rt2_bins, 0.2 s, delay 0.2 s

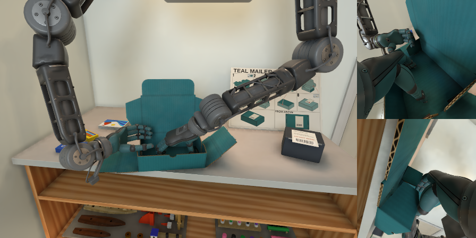R 151 -163 70, -33 94 -8, -94 -33 5, 54, tips 11 12 124, 19 80 125, 4 83 125, -12 84 121. L 135 -69 19, -23 -5 -97, -11 99 -2, 90, tips 15 7 124, 21 -96 127, 4 -101 125, -13 -101 122. Base. Camera 738 14 387, -92 -12 -36, -14 99 2

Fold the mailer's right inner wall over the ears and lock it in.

0 127 128 126 125 131 128 194 129 147 125 128 117 127 128 122 127 128 125 128 128 128 128 128 128 128 8 128 128 128 128 128 128 128 128 128 128 128 128 128 128 128
